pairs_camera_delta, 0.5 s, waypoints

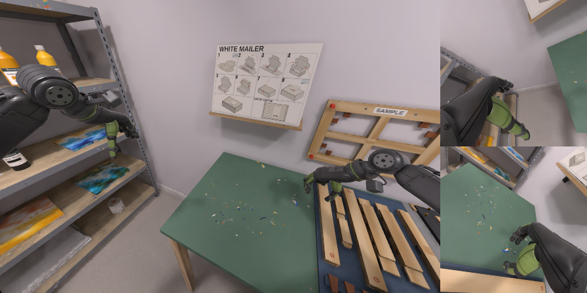R 366 177 549, 0 85 53, -76 -35 55, 48, tips 15 16 124, 24 78 125, 6 79 125, -10 40 66, -21 39 60. L -308 -8 476, 0 84 55, -5 55 -83, 96, tips 15 12 123, 21 -106 124, 4 -106 125, -13 -107 122, -28 -104 102. Base. Camera 589, 0 -84 -54

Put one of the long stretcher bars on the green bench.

R: position x=+78 y=+73 z=+54 rotation rx=+0.5 ry=-12.1 rz=-7.6 grip=+1 thumb thumb_x=+0 thumb_y=-1 thumb_z=+0 index index_x=+0 index_y=+0 index_z=+1 middle middle_x=+0 middle_y=-1 middle_z=+0 ring ring_x=-1 ring_y=+0 ring_z=+0 little little_x=+1 little_y=+0 little_z=+0 | L: position x=+0 y=+0 z=+0 rotation rx=+0.0 ry=+0.0 rz=+0.0
